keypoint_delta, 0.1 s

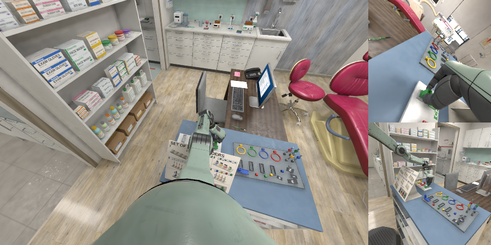R 253 877 544, -4 99 -12, 94 -1 -34, 3, tips 20 40 149, 21 71 150, 8 54 78, -13 51 69. Base. Camera 944, 0 77 64, 100 0 0

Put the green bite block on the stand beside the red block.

R500504500504500498496500501t500506498i501493498m500499500r500500500 B500500500
